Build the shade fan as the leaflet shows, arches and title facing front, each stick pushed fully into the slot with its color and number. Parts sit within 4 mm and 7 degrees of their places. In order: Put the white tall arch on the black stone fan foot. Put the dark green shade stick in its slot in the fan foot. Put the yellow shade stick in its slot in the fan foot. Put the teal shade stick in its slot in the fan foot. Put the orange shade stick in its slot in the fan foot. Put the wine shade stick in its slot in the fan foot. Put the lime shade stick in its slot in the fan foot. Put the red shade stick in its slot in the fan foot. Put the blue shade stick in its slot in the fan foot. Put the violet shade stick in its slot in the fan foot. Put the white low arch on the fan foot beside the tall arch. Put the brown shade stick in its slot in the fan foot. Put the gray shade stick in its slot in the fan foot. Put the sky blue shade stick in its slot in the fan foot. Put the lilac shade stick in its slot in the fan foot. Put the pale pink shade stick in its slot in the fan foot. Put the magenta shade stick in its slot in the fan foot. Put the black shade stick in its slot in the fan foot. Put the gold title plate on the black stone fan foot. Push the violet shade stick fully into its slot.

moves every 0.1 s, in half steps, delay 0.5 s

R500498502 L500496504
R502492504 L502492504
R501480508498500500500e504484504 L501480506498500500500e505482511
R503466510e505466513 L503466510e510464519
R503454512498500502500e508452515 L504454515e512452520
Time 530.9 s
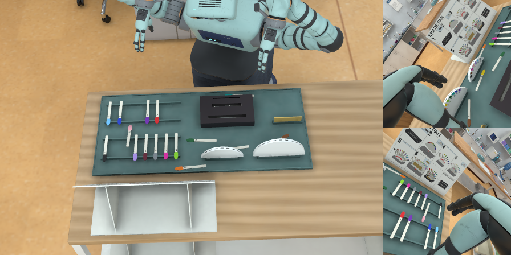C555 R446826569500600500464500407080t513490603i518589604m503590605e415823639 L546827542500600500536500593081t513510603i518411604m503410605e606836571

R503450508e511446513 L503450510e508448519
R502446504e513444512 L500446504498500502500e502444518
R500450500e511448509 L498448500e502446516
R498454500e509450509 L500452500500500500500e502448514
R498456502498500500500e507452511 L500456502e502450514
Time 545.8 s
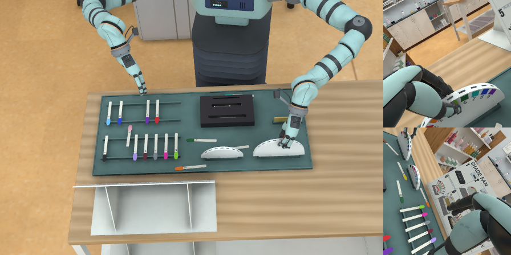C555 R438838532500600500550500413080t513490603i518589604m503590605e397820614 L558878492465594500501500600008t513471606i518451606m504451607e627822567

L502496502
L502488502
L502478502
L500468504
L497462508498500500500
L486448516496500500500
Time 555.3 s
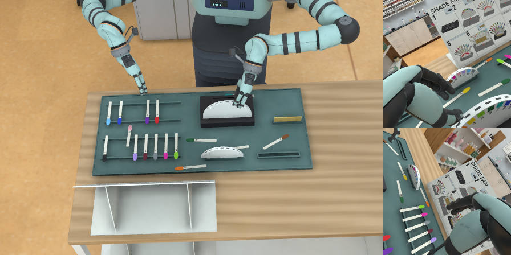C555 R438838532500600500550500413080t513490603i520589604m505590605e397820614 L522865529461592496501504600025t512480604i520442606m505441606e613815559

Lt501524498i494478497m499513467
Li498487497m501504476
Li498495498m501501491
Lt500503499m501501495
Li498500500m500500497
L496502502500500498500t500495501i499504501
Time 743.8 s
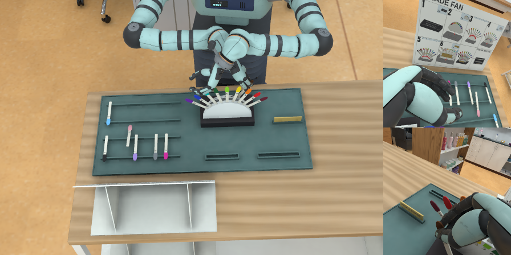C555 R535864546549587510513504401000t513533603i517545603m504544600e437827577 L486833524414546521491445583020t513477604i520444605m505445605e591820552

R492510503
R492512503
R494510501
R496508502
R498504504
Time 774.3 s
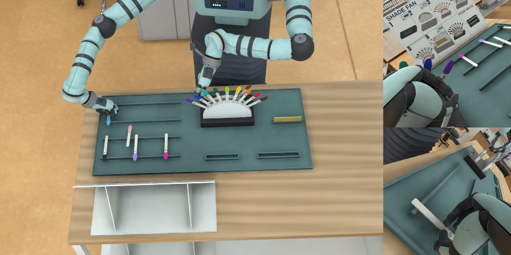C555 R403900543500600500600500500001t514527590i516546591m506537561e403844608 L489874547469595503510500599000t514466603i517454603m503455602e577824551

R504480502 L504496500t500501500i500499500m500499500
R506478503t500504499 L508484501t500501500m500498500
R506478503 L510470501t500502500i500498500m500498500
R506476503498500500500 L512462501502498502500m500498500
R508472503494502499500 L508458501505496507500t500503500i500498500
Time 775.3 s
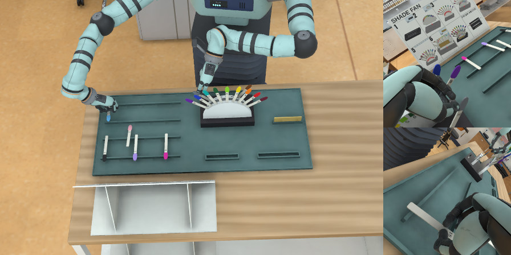C555 R404893543500600498600500500000t514528591i516545592m506537556e400841611 L490867547467594504509498600004t514469603i517452603m503452602e580820551

R607448517453504492500e482496566 L409446499534482534500
R607446519451506490500 L421472489531484532500t500501500
R598442524451504490500 L438496483527486527500m500499500
R577436527455502493500t501504498i500497499 L458504481520488520500
R555434527459502493500 L476504483512492516500
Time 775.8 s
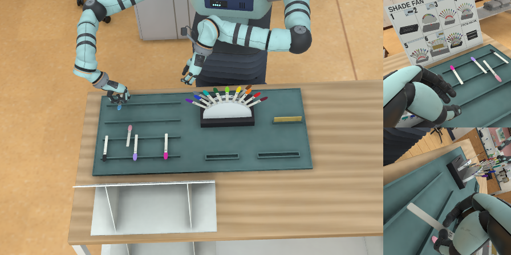C555 R422880544501595468600497496000t514528591i516545592m506537556e392839629 L472849548443579522498471596014t513474604i519447605m505448605e570815552

R540446519467502492500 L491502493507496509500
R531464512476500495500 L500498498502498504500
R519480506488500497500
hold
hold
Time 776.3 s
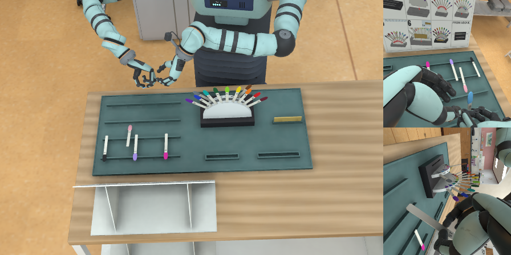C555 R445863549504572431599489494000t514528591i516545592m506537556e389835645 L456845544425559531496449586016t513475604i520447605m505446605e561822553

hold
hold
hold
L504496504
hold
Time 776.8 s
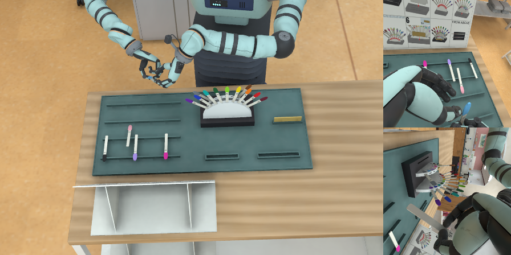C555 R449858550506564424599485495001t514528591i516545592m506537556e389836647 L455845543424557531496449586016t513475604i520447605m505446605e561823553

hold
hold
L499500508498492500500
L496500514496486498500
L494500515496482498500
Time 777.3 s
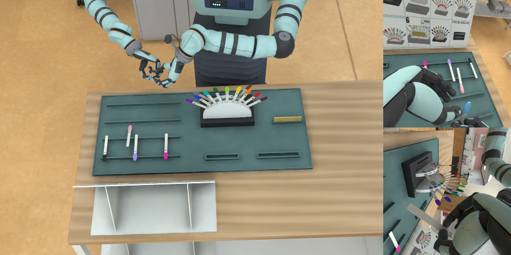C555 R449858550506564424599485495001t514528591i516545592m506537556e389836647 L455845544424557531496449586016t513475604i520447605m505446605e561823553

L492502515494480497500
L490506513494482497500
L487510511498486498500
L483512508
L481514506
L490508503
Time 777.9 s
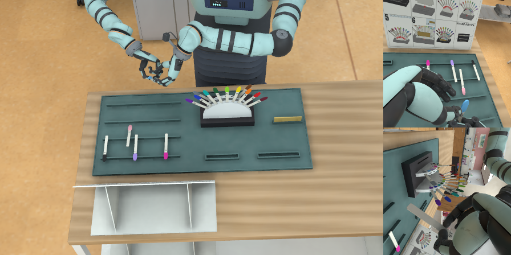C555 R449858550506564424599485495001t514528591i516545592m506537556e389836647 L454846546422559520486451586016t513475604i520447605m505446605e557820554

L498500502498500500500
hold
L504496502
Lt499499500i499501500m499502500
Lt500496500i499503499m499503499
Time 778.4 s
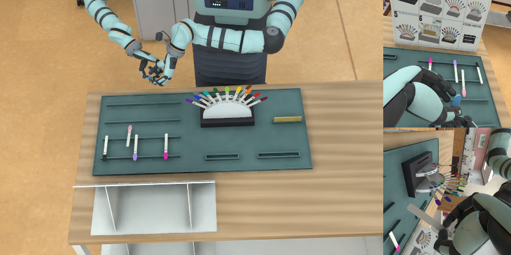C555 R449858550506564424599485495001t514528591i516545592m506537556e389836647 L449850547421560513478452585016t513475604i520447605m505446605e551820557

Lm499503499
Lt501496499i499503499m499503498
Lt501495499i499503499m499503499
Lt501495499i499503499m500503499
Li499503499m500503499
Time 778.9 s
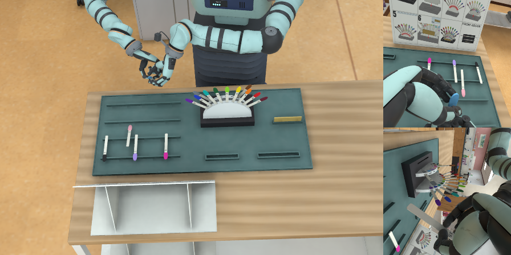C555 R449858550506564424599485495001t514528591i516545592m506537556e389836647 L449850547421561513478453585012t513473604i519448605m504448605e551820557

Lt500496499i500503498m500503498
Lt500496499i500503499m500503498
Lt500496499i500503499m500503498
Lt500496499i500503499m500503498
hold
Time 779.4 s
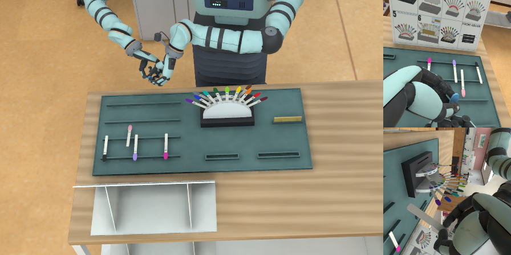C555 R449858550506564424599485495001t514528591i516545592m506537556e389836647 L449850547421561513478453585003t514467603i518452603m504452603e551820557

hold
Rt501502499i500499500
Rt500500499i500499500
Rt500499500i500501500
Rt500498500i500502500
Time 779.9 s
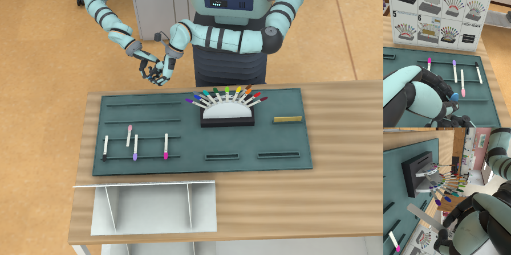C555 R449858550506564424599485495001t514528591i516545592m506537556e389836647 L449850547421561513478453585000t513466603i518454602m503454601e551820557

Rt500497500i500503500
Rt500496500i500504500
Rt500495500i499509499m500500503
Rt500498500m500500504
Ri499505499m500500505
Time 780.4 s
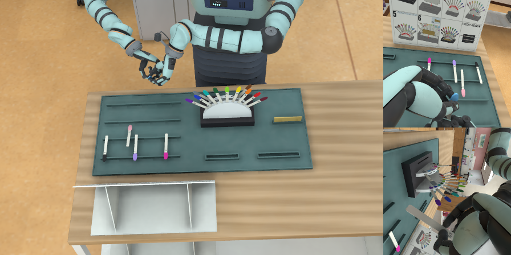C555 R449858550506564424599485495002t514526591i516547593m506537556e389836647 L449850547421561513478453585000t513466603i518454602m503455601e551820557

Rt500501500
R503492508m499500503
R502484518
R499476524500500502500
R499474528504500502500
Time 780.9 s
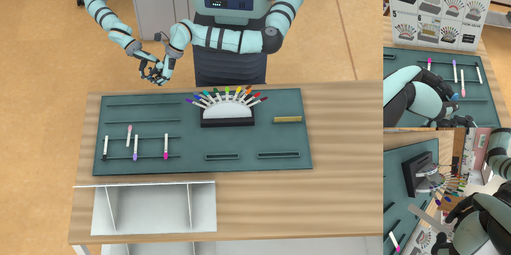C555 R449858550506564424599485495010t514523591i515555591m506536560e389836647 L449850547421561513478453585000t513466603i518454602m503455601e551820557

R488480515510498503500 L513496506498502498500
R469490488518498504500 L533494512493506495500
R457506459524498505500 L554488524485512490500
R452528432528498505500 L572478539480520486500
R453542418530498505500 L589472545474524483500
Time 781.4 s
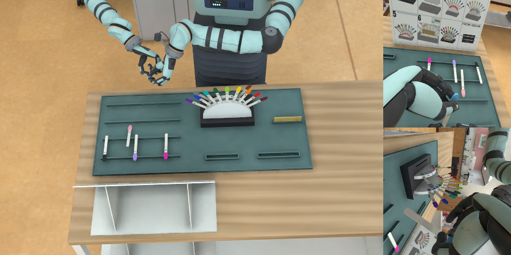C555 R448854556505566425599487495010t514523591i514555591m505536562e389830651 L449850547422561513478453586000t513466603i518454602m503455601e551820557

R458548414531496508500 L604472538472526481500
R460554415531498510500 L605488512470526478500
R462558415531498510500 L596516475470528478500
R463564419531498510500 L578538455472526479500
R466570426531500510500 L557550456478520481500
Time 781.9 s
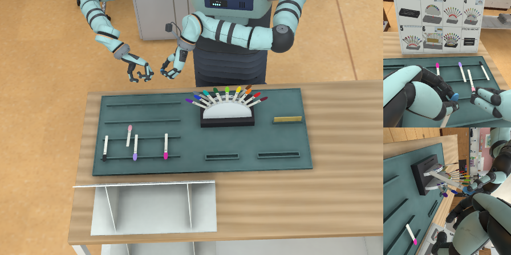C555 R435862540505583444600492496010t514523591i514555591m505536562e390834635 L468846556431572512488473595000t513466603i518454602m503455601e564814553

R474570443527500509500 L539548474485514488500
R484564464521500509500 L527536491491508493500
R494552483515500508500 L516520502
R498538496507500505500 L507506505
R500524502
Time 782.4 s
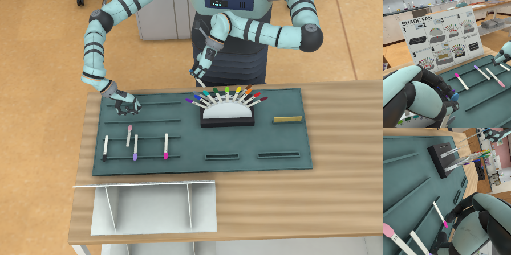C555 R424881518501596472600499498010t514523591i514555591m505536562e405840603 L489855548447585506508498600000t513466603i518454602m503455601e586816551

hold
hold
hold
hold
R504496504
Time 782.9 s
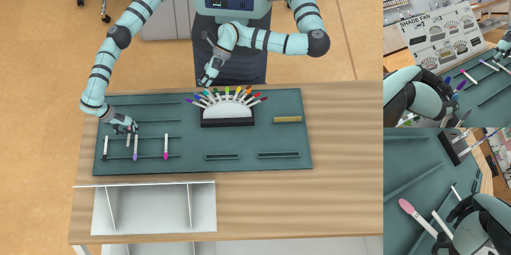C555 R422892514498598481600502499010t514523591i514555591m505536562e419841590 L492859547449586505510500600000t513466603i518454602m503455601e589820552

R504498504 L502498502500502500500
R503512506500498498500 L504502502504502500500
R505524507500498496500 L506504501510502499500
R505524505 L508504501512502497500
R504518504 L508504501510502499500
R504508504500500500500 L506504501506502501500
